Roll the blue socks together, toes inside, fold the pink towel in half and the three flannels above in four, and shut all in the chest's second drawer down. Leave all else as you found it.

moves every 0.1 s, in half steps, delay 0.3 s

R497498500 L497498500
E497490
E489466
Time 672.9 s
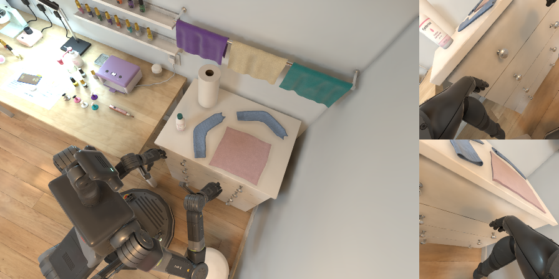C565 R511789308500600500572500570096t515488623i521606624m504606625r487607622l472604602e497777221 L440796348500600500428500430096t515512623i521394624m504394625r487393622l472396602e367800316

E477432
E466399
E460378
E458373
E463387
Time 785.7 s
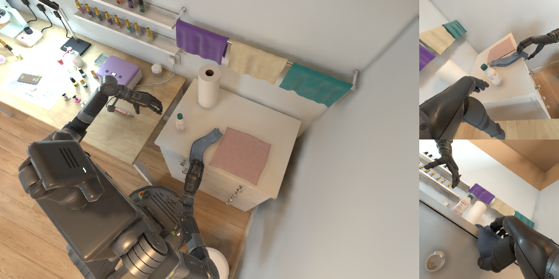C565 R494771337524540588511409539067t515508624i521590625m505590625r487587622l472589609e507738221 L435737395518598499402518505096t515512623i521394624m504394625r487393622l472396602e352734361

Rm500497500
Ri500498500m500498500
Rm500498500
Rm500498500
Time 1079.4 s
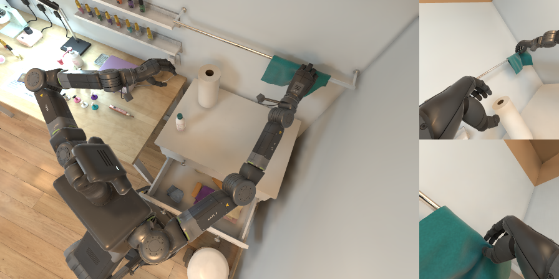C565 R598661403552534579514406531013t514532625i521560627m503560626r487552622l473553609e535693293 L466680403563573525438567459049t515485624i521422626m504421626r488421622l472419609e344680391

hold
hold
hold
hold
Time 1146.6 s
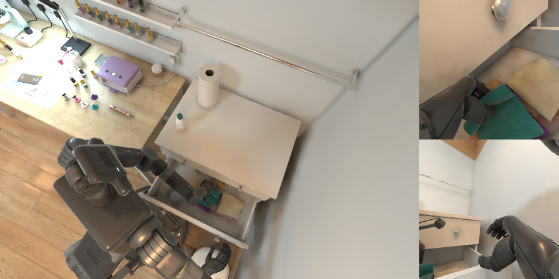C565 R527793245539536585562422505054t515512624i521581625m504581625r488582622l472584609e525728199 L518826316511599495442502419016t515466623i521436625m504436625r487438622l472436609e434757341

L502498507512500492500t500501500i500499500m500499500r500499500l500498500e490512484
L501496508512500492500t500505500i500495500m500494500r500494500l501494500
L499494504508500493500t500501500i500499500m500498500r500498500l501498500e490510487
L497488503504500495500t500507500i500493500m500493500r500493500l500493500
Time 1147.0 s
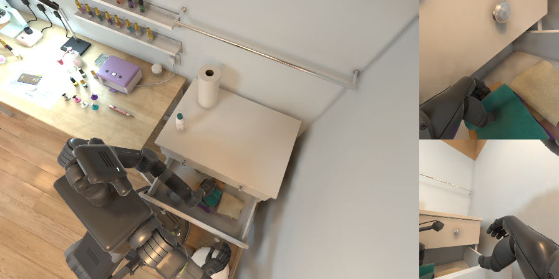C565 R527793245539536585562422505054t515512624i521581625m504581625r488582622l472584609e525728199 L519826317516599502442511419032t515477625i521430625m504430625r487430622l472428609e433758339

L496482502501500498500t500502500i500498500m500499500r500499500l500499500
L496474499t500506500i500494500m500495500r500494500l500494500
L493466497500502500500t500502500i500499500m500499500r500498500l500499500
L488458490t500507500i500494500m500493500r500493500l500494500
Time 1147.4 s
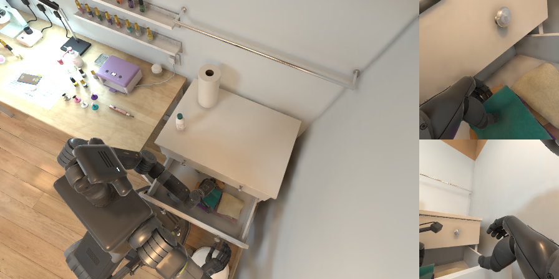C565 R527793245539536585562422505054t515512624i521581625m504581625r488582622l472584609e525728199 L519824318520598507442517420041t515481625i521425625m504425626r487425622l472422609e431760338

L480452486497504503500t500502500i500499500m500498500r500499500l500499500
L476446478493504505500t500506500i500494500m500494500r500494500l500494500
L472446477492504507500l500496500
L472444475492502507500l500496500e498498512
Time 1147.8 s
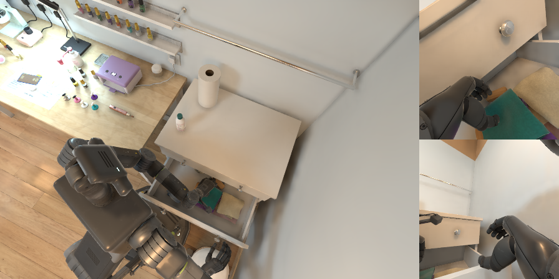C565 R527793245539536585562422505054t515512624i521581625m504581625r488582622l472584609e525728199 L517817316520598507442518421051t515486625i521421625m504420626r487420622l472418609e430760340

L470448473492502507500e501496508
L475456477493502505500
L478464482493502505500
L484474487
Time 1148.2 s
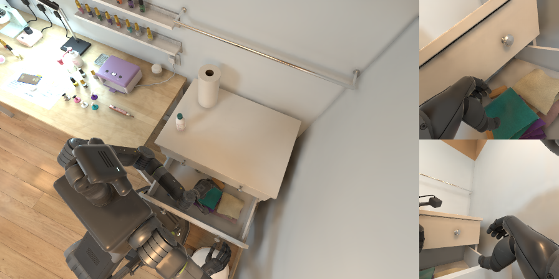C565 R527793245539536585562422505054t515512624i521581625m504581625r488582622l472584609e525728199 L511807311517599502439511421059t515490625i521416625m504416626r487415622l472413609e428760343

L489484494496502505500
hold
L499496502
hold
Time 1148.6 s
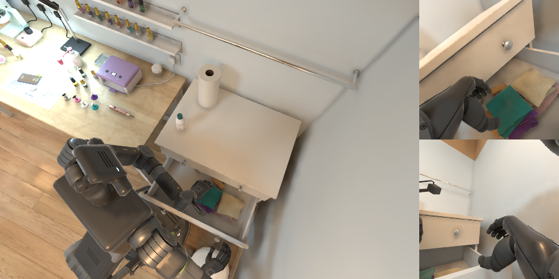C565 R527793245539536585562422505054t515512624i521581625m504581625r488582622l472584609e525728199 L507800308514599498438507422060t515490625i521416625m504416626r487415622l472413609e428760344

hold
R497502503t500507500i500494500m500494500r500494500l500496500 L500492500497500500500t500505500i500495500m500495500r500495500l500496499
R495508503t500512500i500489500m500489500r500489500l500490500 L500482497496502502500
R493516505499502502500t501505500i500498500m500499500r500494500l500493500e490512497 L499470494493502505500i500496500
R492520504497502503500t501514498i500494499m501497499r500495500l500494500e485514493 L502460491491504508500e522486502
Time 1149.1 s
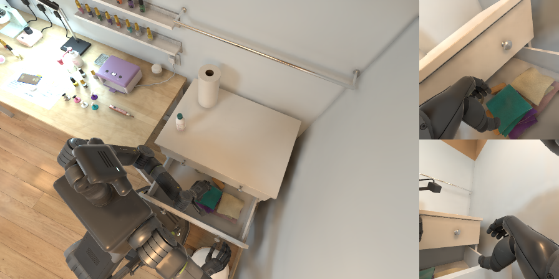C565 R527793245539536585562422505053t515512624i521581625m504581625r488581622l472584609e525728199 L507800307513599497437505422060t515491625i521416625m504416626r487415622l472413609e428760344

R488526506t500502500i500496500m500496500r500497500l500499500e482520493 L502448491490504510500e534472515
R485532509496500502500t500502500m500495500l500497500e480524496 L502438491488506511500e545456526
R484534510496500502500t500499500i500499500m500500501e477526497 L502436494487506513500e550446533
R484534510495500503500t501511498i500495499m500498499r500496500l500494500e475524495 L504434495487506513500t500504500i500496500m500496500r500496500l500497499e549440535
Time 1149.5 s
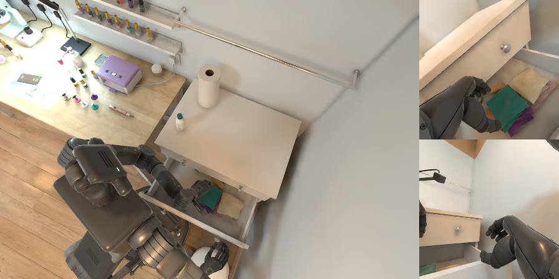C565 R526796245539537584563422505032t515526624i521572625m504574625r488572622l472574610e523730198 L507794306509599492436499423069t515495625i521411625m504411626r487410622l472409608e429759345

R484534510t500500501i500498500m500497500r500497500l500498500e474524494 L503436500491508511500t500505500i500495500m500495500r500495500l500495498e548436536
R486534511497502503500t500501501i500497501m500495500r500494500l500495500e472524493 L502434501494512508500e544432538
R486532511497502503500t499501501i500497501m500496501r500495500l500494500e471524495 L500436503498514506500e541426541
R484532513t500504500i500495500m500495500r500496500e473524496 L501434506500516503500e538420539
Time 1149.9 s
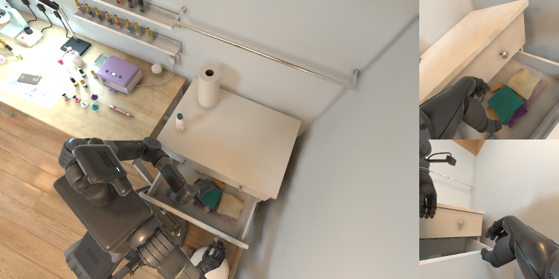C565 R523803247538540583564424507023t516530623i521567625m504570625r488568622l472570610e519735197 L507781304501599484434488426074t515497625i521409626m504409626r487408622l472407608e438749351

R483532515497500503500t500502499i500497499m500499499r500498500e471524497 L502434507502516501500e534414538
R483532517497500503500t501511497i500493498m500496499e470524499 L502434510502518501500e529410537
R485530519497500503500t500501500i500499500m500498500 L504434511502518501500e525406536
R486530520496502502500t500502500i500499500m500499500 L503436513502518501500e520406532
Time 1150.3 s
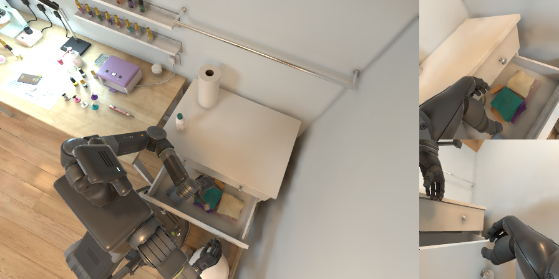C565 R520810249538541583565425507018t515531624i521563626m504564625r488563622l472564610e513740196 L507769304496598483427486433079t515500625i521406626m504406626r487405622l472404607e446735359

R488526518t500508498i500495499m500498499 L504442514502516501500e514412527
R492520517t500499500i501500500m500499500 L503452513502512501500e508426522
R494514513499500502500t499495502i500502501 L501464511500510500500e503444515
R497512510t499493502i500504501 L501472508500506500500e501460511
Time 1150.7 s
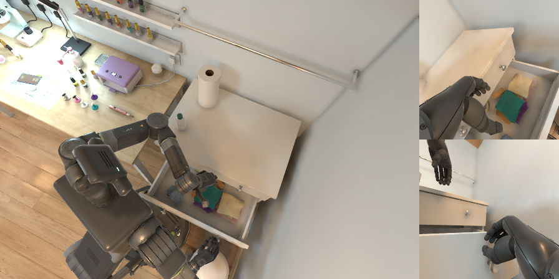C565 R517817253538543582567426508011t516535623i521560625m504562625r488562622l472564610e508745197 L508757306493599485420486442079t515500625i521406626m504406626r487405622l472404606e451717366

Le502476504
L500492503
hold
hold
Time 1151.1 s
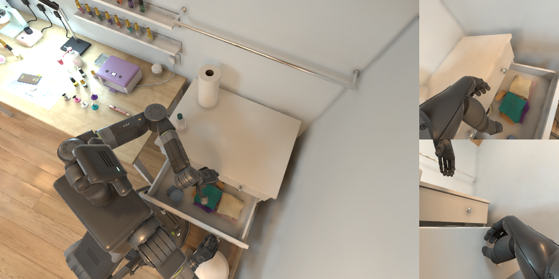C565 R516820255538544581567427508013t515533624i521561625m504561625r488562622l472564610e506748199 L508750308492599486417486447079t515500625i521406626m504406626r487405622l472404606e452705370

hold
R501498506500498500500
R502498507501498498500
R502498510
R502498510
R504498511
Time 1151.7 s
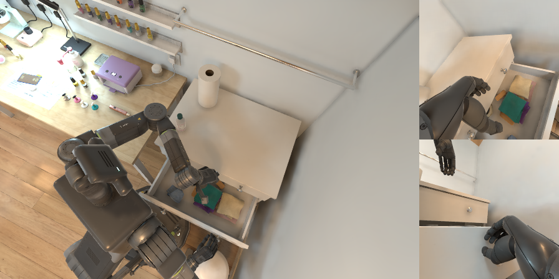C565 R516820255538544581567427509014t515533624i521561625m504561625r488562622l472564610e506748199 L509750308492599486417486447079t515500625i521406626m504406626r487405622l472404606e452704370

R504498514
R506498518
R508500522i500503501
R510500526
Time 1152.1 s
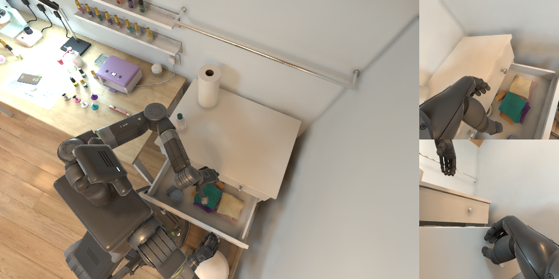C565 R517820256538543582567426509013t515533624i521560625m504561625r488562622l472564610e506749200 L509750308492599486417486447079t515500625i521406626m504406626r487405622l472404606e452704370

R511500527
R513498531i501504502
R515498533
R515498535i501505502
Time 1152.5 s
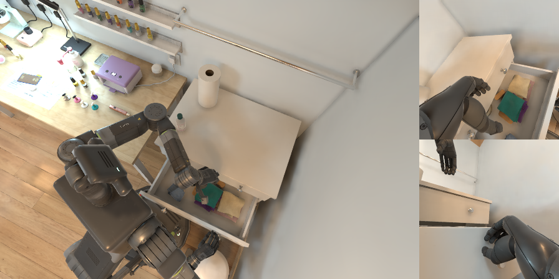C565 R518820259538543582567426509013t515533624i521559624m504561625r488562622l472564610e507749201 L509750308492599486417486447079t515500625i521406626m504406626r487405622l472404606e452704370

R515498538
R517498539i500506501
R519498544i500507501
R519498544
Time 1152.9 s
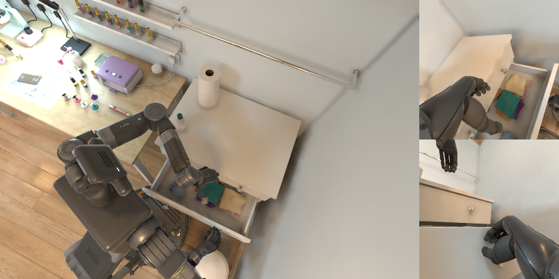C565 R521820264538543582567426509013t515533624i521559625m504561625r488562622l472564610e508749202 L509750308492599486417486446079t515500625i521406626m504406626r487405622l472404606e452704370

R520498545
R520498545i501507502
R522498546
R520498545i501508502e512506523
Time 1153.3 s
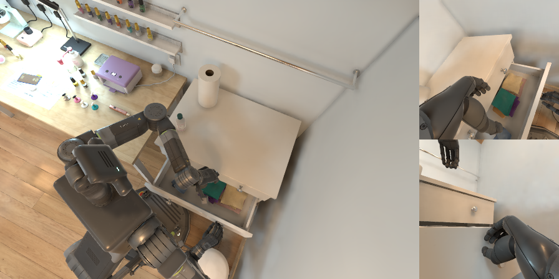C565 R524820271537544582567426509013t515533624i521560625m504561625r488562622l472564610e509750204 L509750308492599486417486446079t515500625i521406626m504406626r487405622l472404606e452704370

R521498548
R520498545i500508502
R520496545
R520496545i500508502
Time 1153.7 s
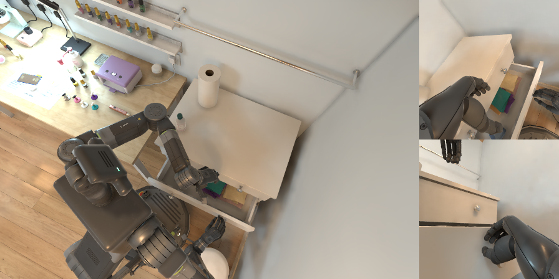C565 R527820279537544582567426509013t515533624i521560625m504561625r488562622l472564610e511751208 L509750308492599486417486446079t515500625i521406626m504406626r487405622l472404606e452704370

R522496546
R522496546
R523496544
R522496543
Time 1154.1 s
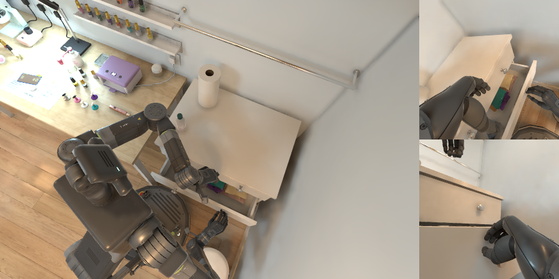C565 R530820287537544582567426509013t515533624i521561625m504561625r488562622l472564610e512753211 L509750308492599486417486447079t515500625i521406626m504406626r487405622l472404606e452704370

R520496542i501508502
R520498542
R520498539
R518496538e510504526
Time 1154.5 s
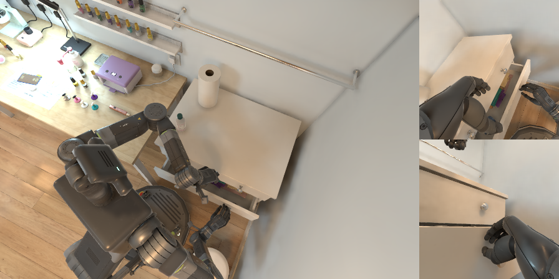C565 R534820295537544582567426509014t515533624i521561625m504561625r488562622l472564610e513754215 L509750308492599486417486446079t515500625i521406626m504406626r487405622l472404606e452704370

R517496537
R516496534
R516496531
R514496527
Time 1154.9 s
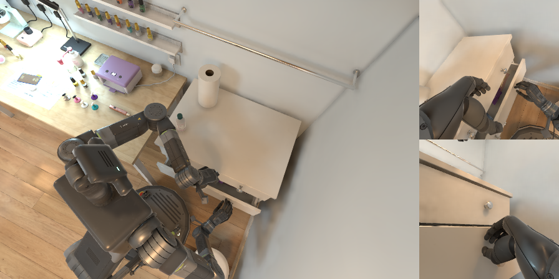C565 R537820301537544582567426509014t515533624i521562626m504561625r488562622l472564610e513755219 L509750308492599486417486447079t515500625i521406626m504406626r487405622l472404606e452704370

R513496526
R511496524i500507502
R511496522
R509496520
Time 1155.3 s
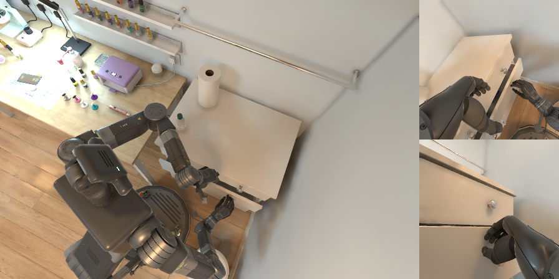C565 R540820307537544582567426509014t515533624i521562626m504561625r488562622l472564610e514756222 L509750308492599486417486447079t515500625i521406626m504406626r487405622l472404606e452704370

R511496519
R509496518
R509496515
R507498511
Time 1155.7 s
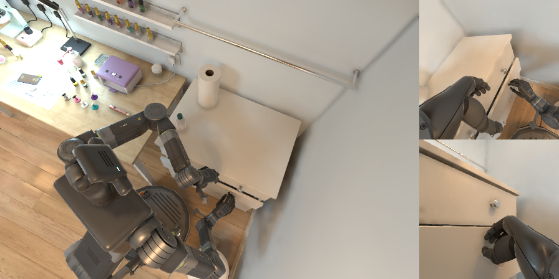C565 R541820310537544582567426509014t515533624i521562626m504561625r488562622l472564610e514757224 L509750308492599486417486447079t515500625i521406626m504406626r487405622l472404606e452704370

Ri500506501
hold
R500496503
Ri500503500
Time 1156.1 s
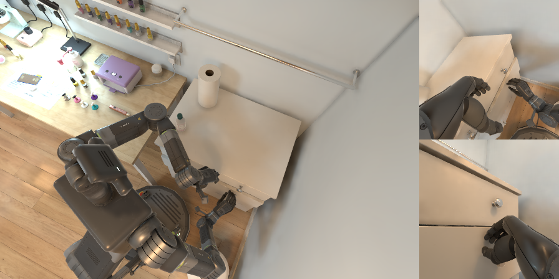C565 R542820313537544582567426509014t515533624i521562626m504561625r488562622l472564610e514757226 L509750308492599486417486446079t515500625i521406626m504406626r487405622l472404606e452704370

hold
R500498503i501502500
R502498504
R502498507i501501500
hold
R501498508i500501500
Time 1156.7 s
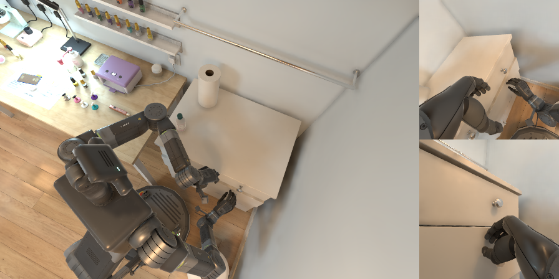C565 R543820313537544582567426509015t515533624i521564626m504561625r488562622l472564610e514757226 L509750308492599486417486447079t515500625i521406626m504406626r487405622l472404606e452704370

R501498508
R501498508i500499500
R501498506
R502498504i500498500
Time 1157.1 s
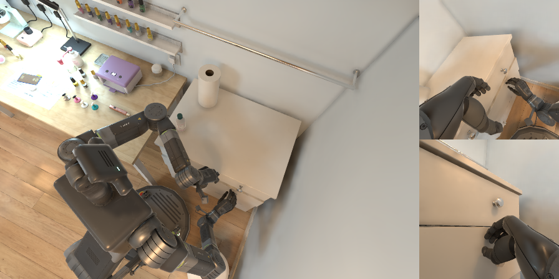C565 R543820314538543582567426509015t515533624i521564625m504561625r488562622l472564610e514758227 L509750308492599486417486447079t515500625i521406626m504406626r487405622l472404606e452704370

R502498504
R501496506
R501496506
R501498506
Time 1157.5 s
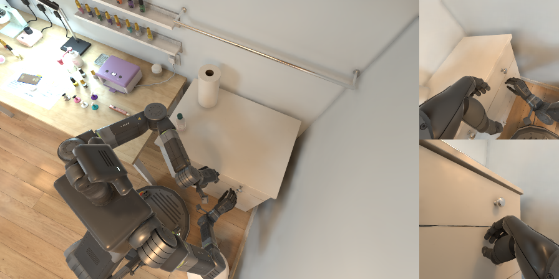C565 R544820315537544582567426509014t515533624i521563625m504561625r488562622l472564610e514758228 L509750308492599486417486446079t515500625i521406626m504406626r487405622l472404606e452704370

R501498506
R501498506
R502498507
R502498507
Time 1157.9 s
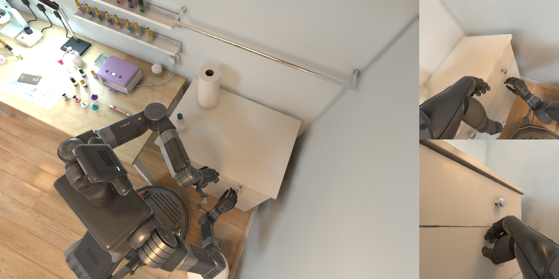C565 R544820316537544582567426509014t515533624i521562625m504561625r488562622l472564610e514758228 L509750308492599486417486446079t515500625i521406626m504406626r487405622l472404606e452704370

R501498508
R502498510i500502501
R499498502
R497500500i500504501
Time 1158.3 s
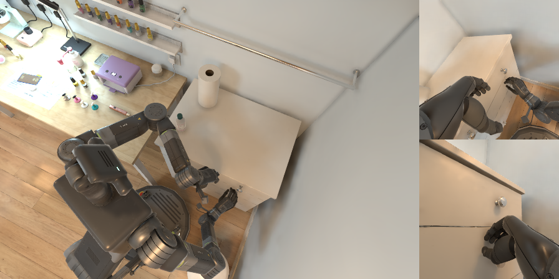C565 R545820317538543582567426508013t515533624i521560625m504561625r488562622l472564610e514758229 L509750308492599486417486447079t515500625i521406626m504406626r487405622l472404606e452704370

hold
Ri500504501
hold
hold
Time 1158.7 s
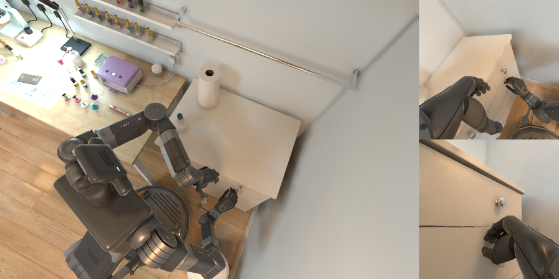C565 R545820317538543582567426509013t515532624i521560625m504561625r488562622l472564610e514758229 L509750308492599486417486447079t515500625i521406626m504406626r487405622l472404606e452704370

R497498497t500498500i500506501m500502500r500502500l501502500
R493496492t500497500i500508501m500503500r500503500l501503500
R491496482i500508501
R487494474499500502500t501497500i500504500m500502500r500502500l500502500
R485492465t501493500i500504499m500507500r500507500l500507500
R484490459t500488500i500508499m500512500r500510500l500511500
R483488458t500484500i500513500m500514500r500511500l500513500
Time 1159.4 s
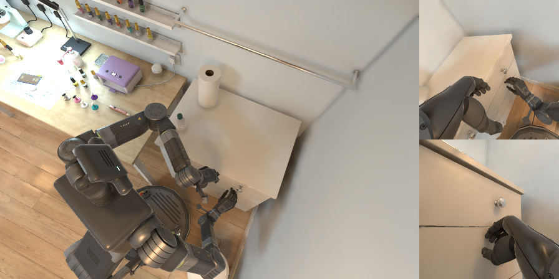C565 R544820315537544582567426509021t514530624i521568626m504564625r488565622l473566610e514758227 L509750308492599486417486446079t515500625i521406626m504406626r487405622l472404606e452704370

R484486459i500510500m500511500r500511500l500510499
R484484459l500507499
R486482460t500498500
R486482460
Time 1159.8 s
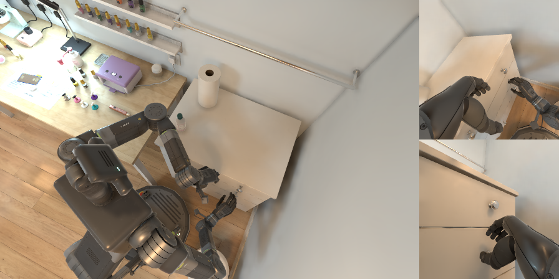C565 R541818308537544582567427509043t515518624i521577625m504576625r488575622l473578610e515755221 L509750308492599486417486447079t515500625i521406626m504406626r487405622l472404606e452704370

R486480460t500499500i500501500m500502500r500502500l500502500e510478472
R487478459497500500500t500493500i500507500m500507500r500508500l500504500e513474472
R489478460496500502500t500488500i500512500m500512500r500512500l500508499
R487476462495500503500l500507499
